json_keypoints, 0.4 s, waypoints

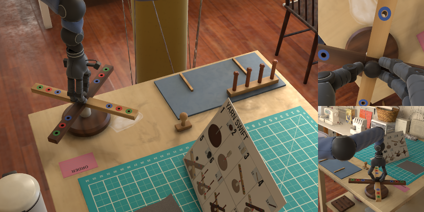R 805 -432 1037, 1 0 -100, 93 -37 1, 29, tips 0 -26 176, 15 25 178, -15 26 178. Base. Camera 2104 -316 2163, -72 9 -69, 15 99 -2
{"arm": {"points": [804.3, -431.7, 1156.5, 782.0, -423.0, 1036.4, 827.9, -441.1, 1036.7], "thumb": [0.0, -26.3, 176.2], "index": [15.2, 25.1, 177.9], "middle": [-15.2, 25.8, 178.5]}, "base": [0.0, 0.0, 0.000]}

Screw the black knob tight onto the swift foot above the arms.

{"arm": {"points": [804.4, -434.3, 1157.0, 779.6, -443.7, 1036.9, 830.1, -424.4, 1037.2], "thumb": [0.0, -28.8, 176.2], "index": [15.2, 27.2, 178.0], "middle": [-15.2, 28.5, 178.6]}}
